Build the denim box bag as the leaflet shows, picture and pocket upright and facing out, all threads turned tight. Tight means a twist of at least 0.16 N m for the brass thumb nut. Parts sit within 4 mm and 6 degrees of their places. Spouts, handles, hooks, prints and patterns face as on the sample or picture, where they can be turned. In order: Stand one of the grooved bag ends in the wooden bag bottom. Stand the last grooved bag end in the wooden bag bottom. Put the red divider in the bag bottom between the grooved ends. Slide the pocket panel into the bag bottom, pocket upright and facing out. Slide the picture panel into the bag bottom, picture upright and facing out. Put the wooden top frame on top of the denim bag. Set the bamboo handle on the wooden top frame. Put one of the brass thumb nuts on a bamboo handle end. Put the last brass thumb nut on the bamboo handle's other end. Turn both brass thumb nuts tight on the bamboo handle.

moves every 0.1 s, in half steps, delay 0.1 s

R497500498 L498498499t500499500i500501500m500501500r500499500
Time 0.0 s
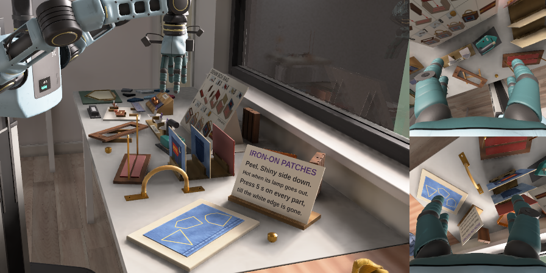C518 R481566573500600500512500599112t519434631i519566631m481566631r481434631e412524541 L479569677500600500488500401112t519566631i519434631m481434631r481566631e418528721

L508500513501512498500t500488500i500512500m500512500r500488500
L524502533503534499500
L540506555506554499500t500489500i500511500m500511500r500489500
R497498501 L552508570506568499500t500496500i500507501m500507501r500493501
L558508579507576497500t500483501i500527501m500527501r500473501
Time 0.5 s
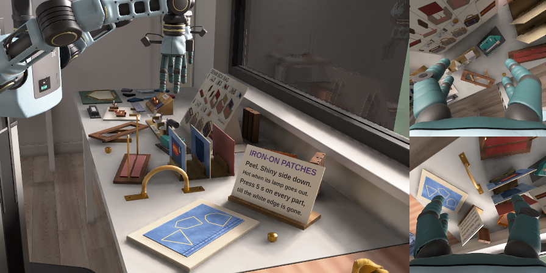C518 R481566572500600500512500599112t519434631i519566631m481566631r481434631e412524541 L484570682500600501470501405091t519554631i519446631m481446631r481554631e419530721

L560508580506580494500t500493501i500510501m500510501r500490501
L559508582506582494500t500481500i500528498m500528498r500472498
L561508583507582493500t500508499i500488498m500488498r500512498
L558506579507580493500
L556506575507574493500
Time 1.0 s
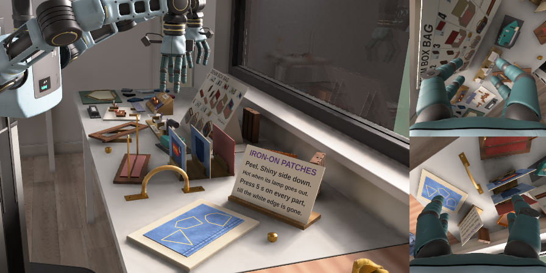C518 R481566573500600500512500599112t519434631i519566631m481566631r481434631e412524541 L496572699504600503425505434064t519543632i519463632m481463632r481538632e422534720

L542504556504558493500r500509499
L526502534
R497500498 L509500515
L499498504501506498500
hold
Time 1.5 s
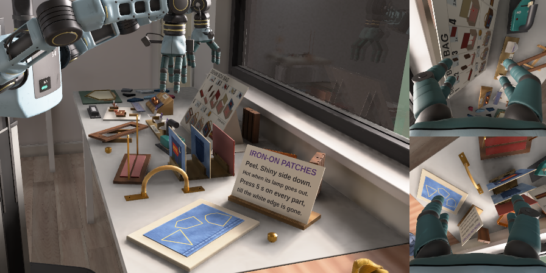C518 R481566573500600500512500599112t519434631i519566631m481566631r481434631e412524541 L503573708508600503409509461086t519551631i519449631m481449631r481551631e425536718

L497498498
hold
B503500500
B510499500
B519499500
B529498500
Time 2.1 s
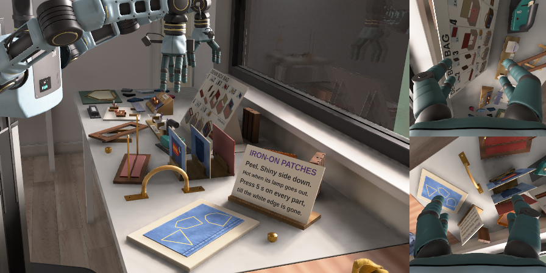C518 R483566572500600500512500599112t519434631i519566631m481566631r481434631e416525541 L505572708509600503408509461087t519551631i519449631m481449631r481551631e429536717

B537498499
B544497499
B547497499
B549497500
B549497500
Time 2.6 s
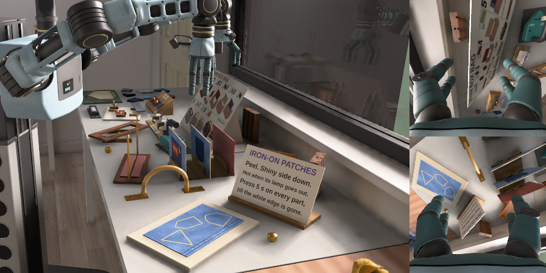C518 R506567568500600500512500599112t519434631i519566631m481566631r481434631e439525536 L528573703508600503408509461087t519551631i519449631m481449631r481551631e452536713

B547497500
B543497499
B537498499
B529498500
B519499500
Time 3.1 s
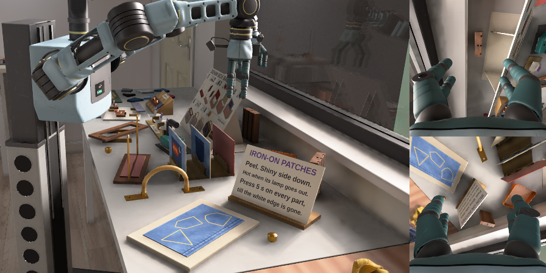C518 R529567563500600500512500599112t519434631i519566631m481566631r481434631e460524532 L551573698508600503408509461087t519551631i519449631m481449631r481551631e473536709

B510499500
hold
hold
hold
hold
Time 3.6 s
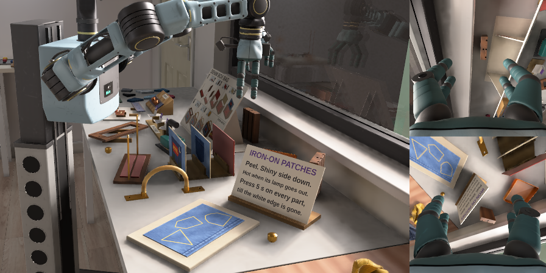C518 R531566563500600500512500599112t519434631i519566631m481566631r481434631e463524531 L554572698508600503408509461087t519551631i519449631m481449631r481551631e476536708

hold
hold
hold
hold
L497522501t500494500i500507500m500507500r500494500
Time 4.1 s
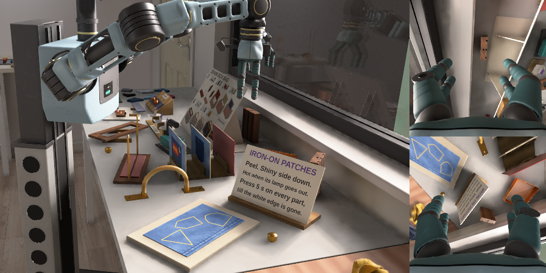C518 R532566563500600500512500599112t519434631i519566631m481566631r481434631e463524531 L554573698508600503408509461087t519551631i519449631m481449631r481551631e476536708

L501550503t500489500i500512500m500512500r500489500
L502576504t500489500i500512500m500512500r500489500
L502588501t500489500i500512500m500512500r500489500
L497594501t500489500i500511500m500511500r500489500
L496596499t500496500i500507500m500507500r500494500
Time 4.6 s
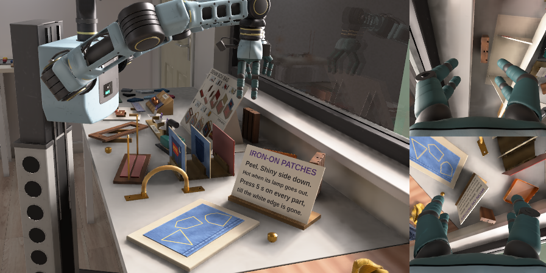C518 R532566563500600500512500599112t519434631i519566631m481566631r481434631e463524531 L555584698508600503408509461060t519538631i519462631m481462631r481539631e476541712

L492590497t500485497i500524495m500524495r500476495
L491582496t500495499i500506499m500506499r500494499
L486572496t500482495i500524493m500524493r500476493
L484560495t500504502i500492502m500492502r500507502
L486540496t500506502
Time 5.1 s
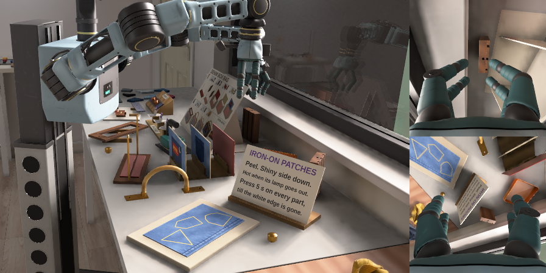C518 R532566563500600500512500599112t519434631i519566631m481566631r481434631e463524531 L554602698508600504408509461024t519522629i519482628m481482628r481519628e475547715

Lr500513503
L495506497t500504500
hold
hold
hold
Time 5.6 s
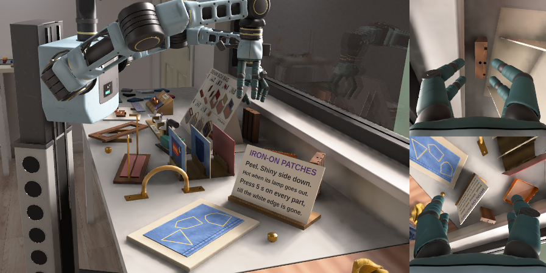C518 R532566563500600500512500599112t519434631i519566631m481566631r481434631e463524531 L553606697508600503408509461045t519531631i519470631m481470631r481531631e474548716

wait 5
L495496497
hold
hold
hold
hold
L494516498500498500500t500499500i500503500m500503500r500498500
L491536496t500494499i500509498m500509498r500491498
L489550498t500499500i500503500m500503500r500498500e502510501
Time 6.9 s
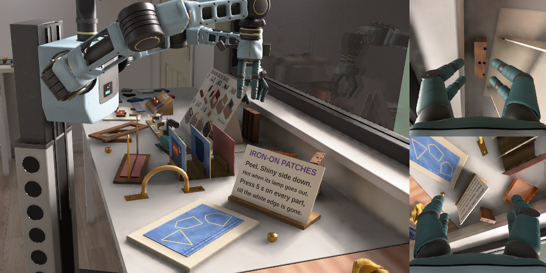C518 R532566563500600500512500599112t519434631i519566631m481566631r481434631e463524531 L552607697508600503408509461044t519530631i519471631m481471631r481530631e474549717

L489554498t500494499i500510498m500510498r500490498
L492552497t500499501i500499501m500499501r500500501
L494546498t500496500i500507499m500507499r500494499
L497532498t500500501i500497501m500497501r500503501
hold
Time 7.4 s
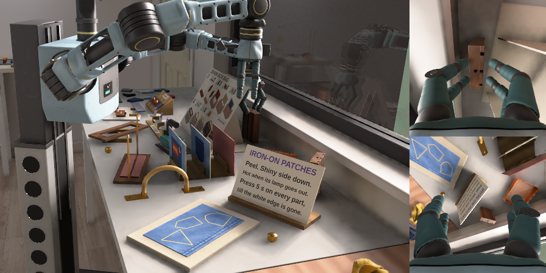C518 R532566563500600500512500599112t519434631i519566631m481566631r481434631e463524531 L551617697508600503409509460031t519525631i519478631m481478631r481523630e474551717

hold
Lt500495500i500505500m500505500r500496500
Li500505500m500505500
Lt500494500i500505500m500505500
L498498499t500495500i500505500m500505500r500496500
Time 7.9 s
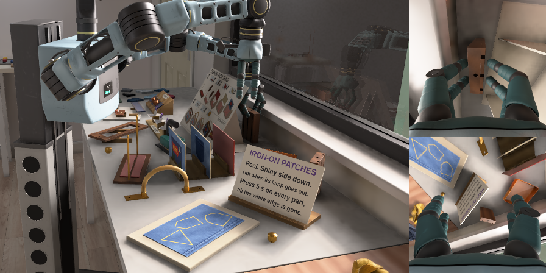C518 R532566563500600500512500599112t519434631i519566631m481566631r481434631e463524531 L551619697508600503409509460027t519522631i519478631m481478631r481523631e474552717

Lt500495500i500505500m500505500r500496500
Lt500499499i500501499m500501499r500500501
Lt500494498i500509497m500508497r500493498
Lt500490496i500516494m500516494r500485495
L498494499t500486495i500521492m500520492r500480492
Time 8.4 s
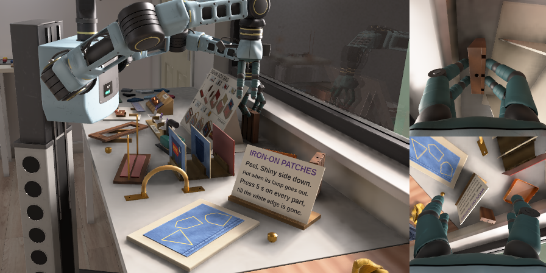C518 R532566563500600500512500599112t519434631i519566631m481566631r481434631e463524531 L551619697508600503409509460022t519519631i519480631m481481631r481520631e474552717

L498476499
L498456499
L504438501
L508428503
L514428504
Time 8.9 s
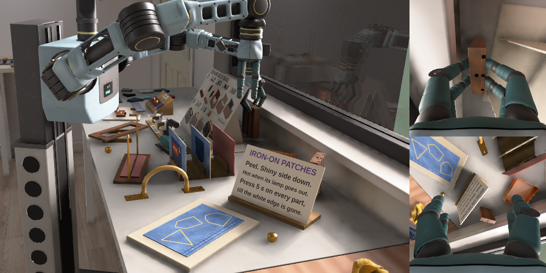C518 R532566563500600500512500599112t519434631i519566631m481566631r481434631e463524531 L552611697508600503409509460021t519518631i519481631m481482631r481519631e474549717

L517432504
L512452503
hold
hold
hold
